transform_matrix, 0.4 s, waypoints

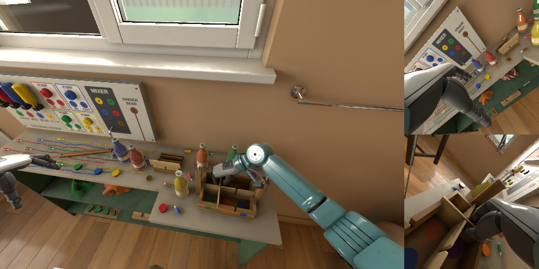R 450 -16 64, 1 5 -100, -2 100 5, 3, tips 15 36 125, 21 55 126, 3 54 126. L 277 500 242, 0 0 -100, -100 0 0, 96, tips 15 12 123, 21 -106 124, 4 -106 125. Base. Camera 127 12 640, 72 10 -69, 14 -99 0
right matrix: -1.000 -0.020 0.006 0.450 -0.020 0.999 0.049 -0.016 -0.007 0.049 -0.999 0.064; gripper: 0.003; thumb: 0.015 0.036 0.125; index: 0.021 0.055 0.126; middle: 0.003 0.054 0.126
left matrix: 0.000 -1.000 0.000 0.277 -1.000 0.000 -0.001 0.500 0.001 0.000 -1.000 0.242; gripper: 0.096; thumb: 0.015 0.012 0.123; index: 0.021 -0.106 0.124; middle: 0.004 -0.106 0.125
base: 0.000 0.000 0.000

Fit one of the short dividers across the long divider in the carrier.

right matrix: -1.000 -0.020 0.005 0.450 -0.020 0.999 0.050 -0.015 -0.006 0.050 -0.999 0.063; gripper: 0.014; thumb: 0.015 0.031 0.125; index: 0.021 0.062 0.126; middle: 0.003 0.062 0.126
